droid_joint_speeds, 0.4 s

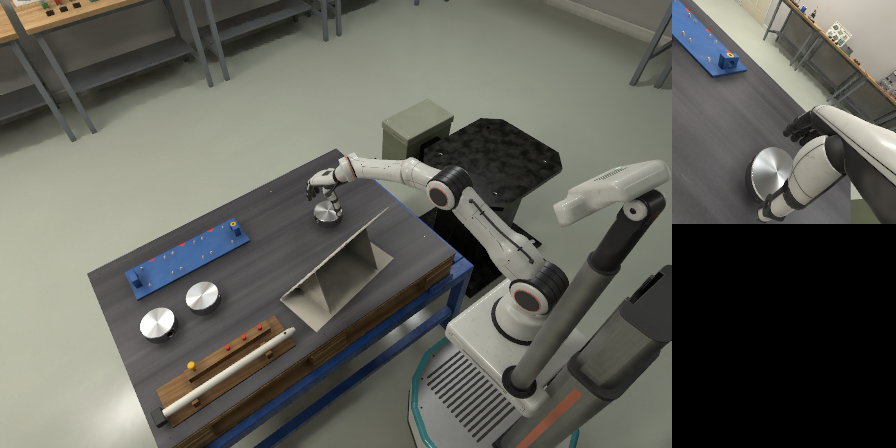R joints -9 57 61 -1 30 -17, 876 155 253, -1 0 -100, 97 22 -1, 130, tips 21 -9 177, 30 142 178, 6 142 178, -18 143 173, -39 137 151. Torso joints 440. Base. Camera -162 774 1543, 55 -35 -76, -59 -81 -5

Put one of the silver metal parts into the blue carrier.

[0.04, 0.08, -0.03, 0.07, -0.05, -0.07, 0.05, 0.000, 0.000, 0.000, 0.000, 0.000, 0.000, 0.000, 0.000, 0.000, 0.000, 0.000, 0.000, 0.000, 0.000, 0.000, 0.000, 0.000, 0.000, 0.000]
